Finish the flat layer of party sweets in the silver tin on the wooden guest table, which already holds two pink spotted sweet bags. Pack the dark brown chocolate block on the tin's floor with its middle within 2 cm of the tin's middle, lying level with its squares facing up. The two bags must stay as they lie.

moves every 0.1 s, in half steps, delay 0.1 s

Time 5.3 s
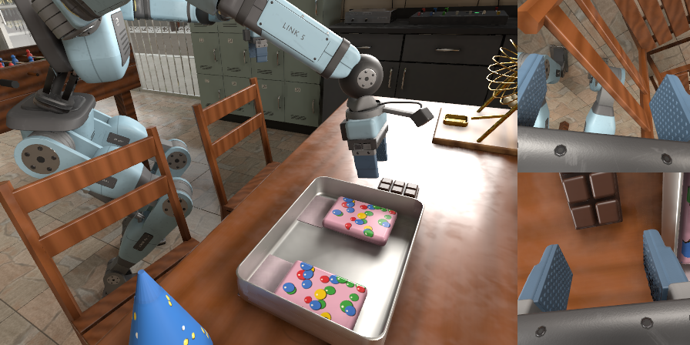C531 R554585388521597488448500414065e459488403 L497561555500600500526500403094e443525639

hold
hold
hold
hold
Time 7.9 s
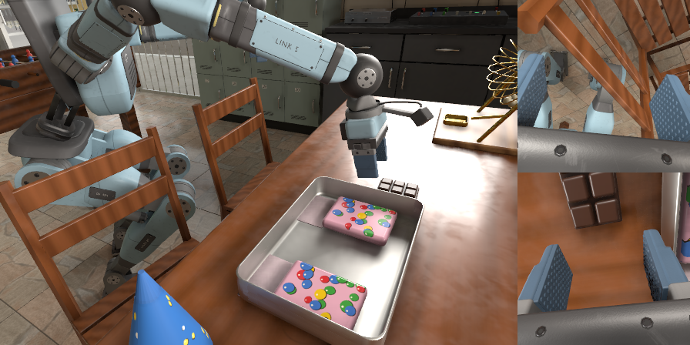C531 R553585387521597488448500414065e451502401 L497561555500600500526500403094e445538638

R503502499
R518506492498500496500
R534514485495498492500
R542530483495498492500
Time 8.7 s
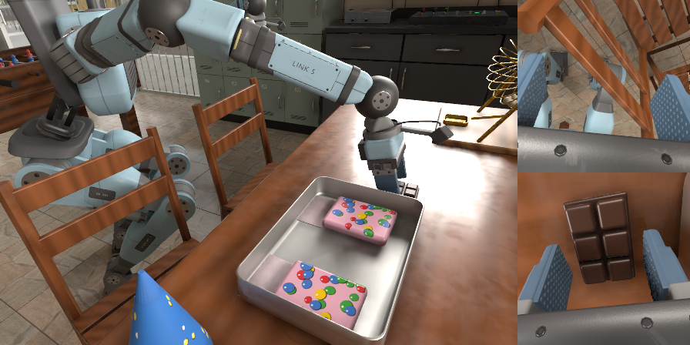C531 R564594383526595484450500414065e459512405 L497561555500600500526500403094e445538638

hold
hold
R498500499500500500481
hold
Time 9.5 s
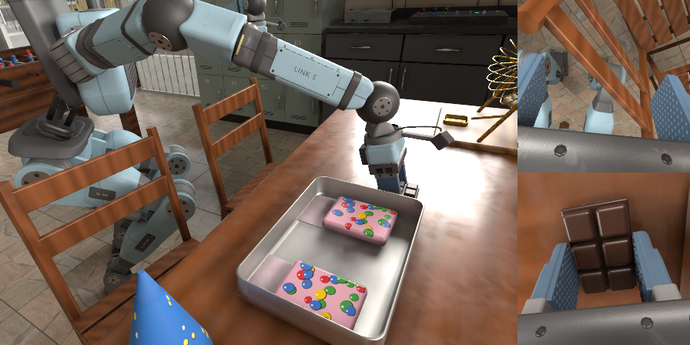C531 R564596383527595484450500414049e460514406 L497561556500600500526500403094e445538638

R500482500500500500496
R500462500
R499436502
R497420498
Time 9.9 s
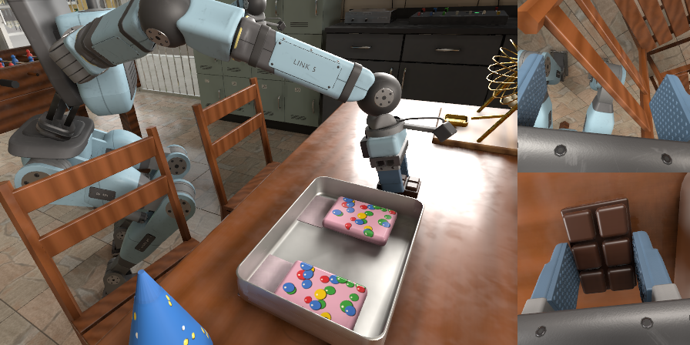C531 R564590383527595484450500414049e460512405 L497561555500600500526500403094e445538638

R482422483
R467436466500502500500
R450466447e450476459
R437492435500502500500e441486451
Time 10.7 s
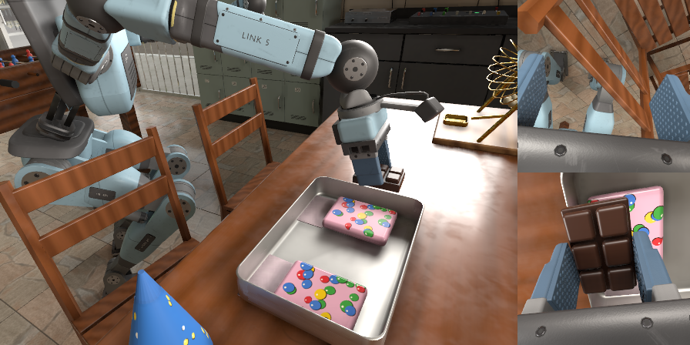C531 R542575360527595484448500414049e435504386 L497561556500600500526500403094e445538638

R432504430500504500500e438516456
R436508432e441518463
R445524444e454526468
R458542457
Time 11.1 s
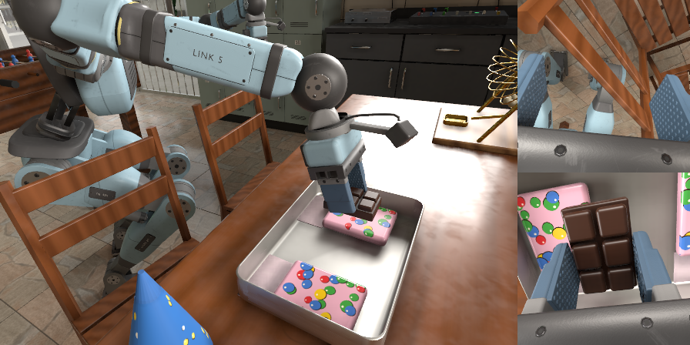C531 R528578346527595484447501415049e422509378 L497561556500600500526500403094e445538638

R477544472
R490534489
R497516498
hold
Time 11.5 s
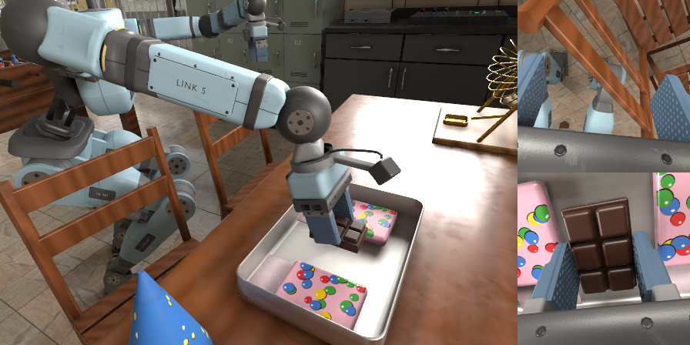C531 R525585342527595483447500415049e420513376 L497561555500600500526500403094e445538638

hold
hold
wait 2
R502498501
hold
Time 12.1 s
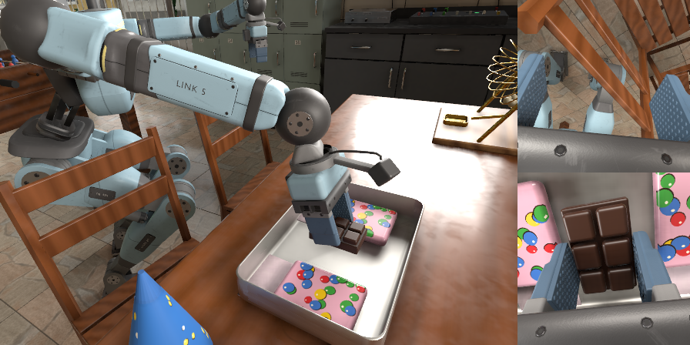C531 R525585342527595483447500415049e420513376 L497561555500600500526500403094e445538638

hold
hold
R500512500
R498526499502502501500
R498534499
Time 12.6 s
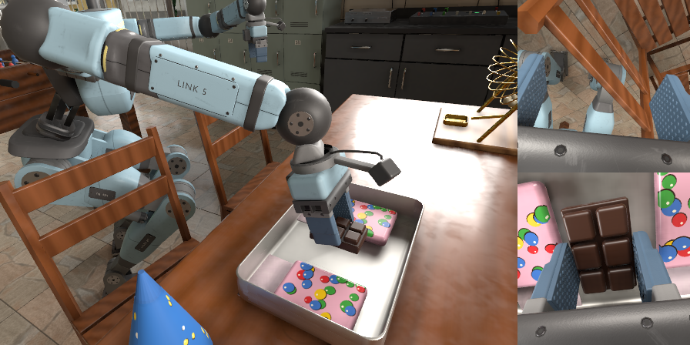C531 R525587342526595483446500416049e421514376 L497561556500600500526500403094e445538638

R498534499500500500500
R498530499
R500522500
hold
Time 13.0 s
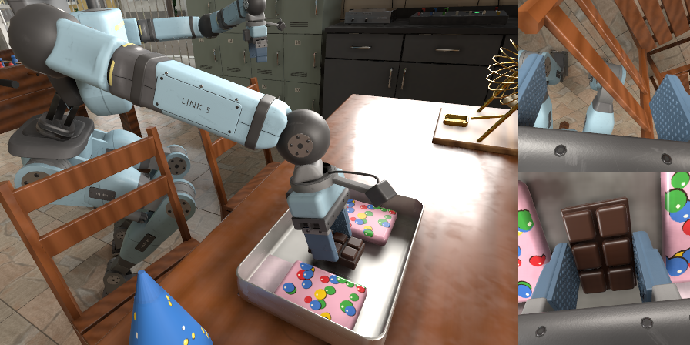C531 R525593342526595484446500416049e422517376 L497561556500600500526500403094e445538638

hold
R500502500500500500511
hold
hold
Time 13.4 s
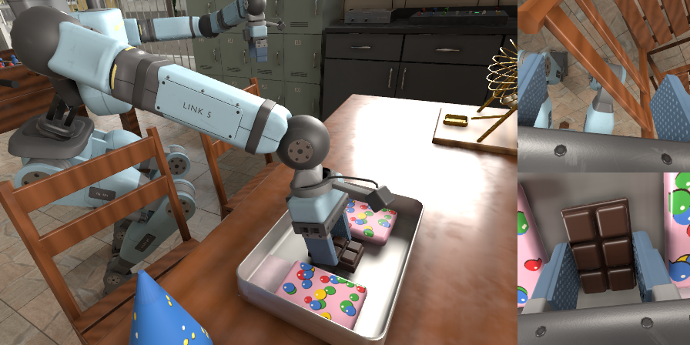C531 R525595342526595484446500416060e422517376 L497561556500600500526500403094e445538638

hold
R500496500
R499478502e497486501
R495458504500500500506
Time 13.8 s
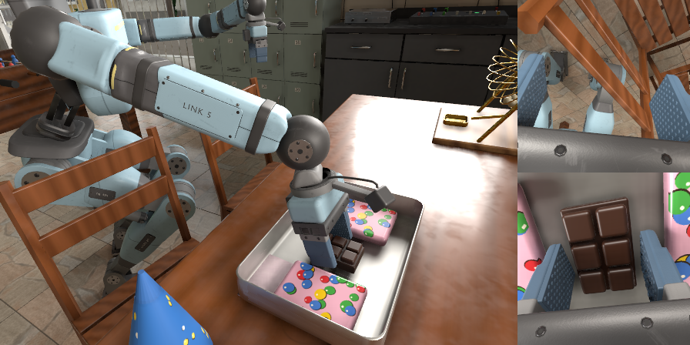C531 R525594342526595484446500416060e422517376 L497561556500600500526500403094e445538638

R488432509501500503500
R477418515503500506519e472458500
R460420528507498511500e464446502
R445434535510500515509
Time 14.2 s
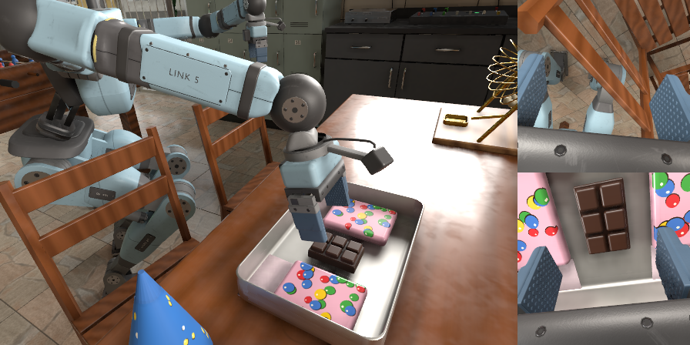C531 R519577345522597486447500415085e415507375 L497561556500600500526500403094e445538638

R450454529508500514500
R467474520506500510500
R484490511
hold
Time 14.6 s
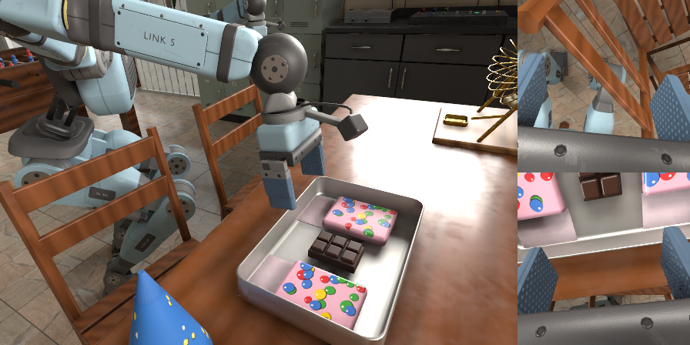C531 R512570350515598490446500416094e410501376 L497561556500600500526500403094e445538638

hold
hold
hold
R500500500
hold
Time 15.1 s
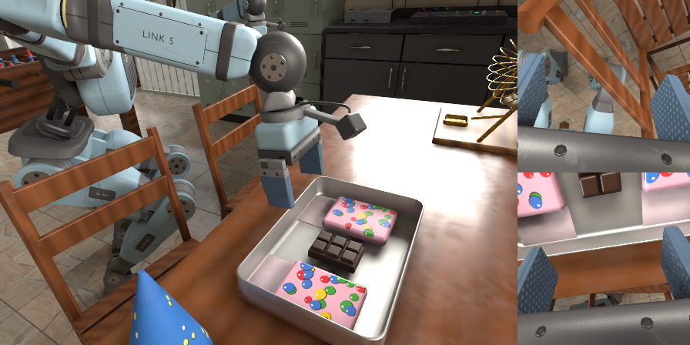C531 R512570350515598490446500416094e410501376 L497561556500600500526500403094e445538638

hold
hold
hold
hold
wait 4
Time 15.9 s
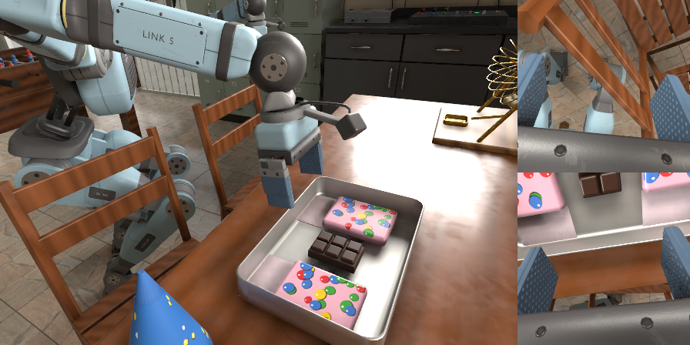C531 R512570350515598490446500416094e410501376 L497561556500600500526500403094e445538638

hold
hold
hold
hold
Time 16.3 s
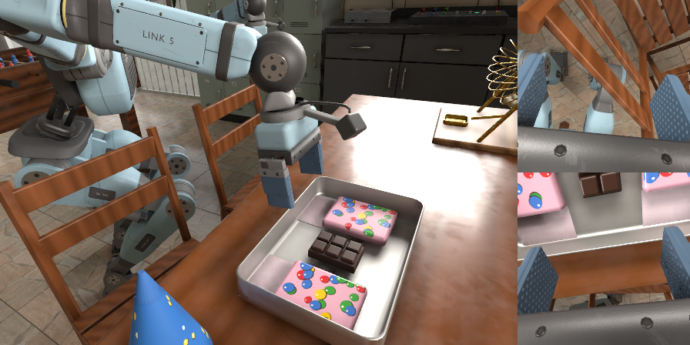C531 R512570350515598490446500416094e410501376 L497561556500600500526500403094e445538638

done
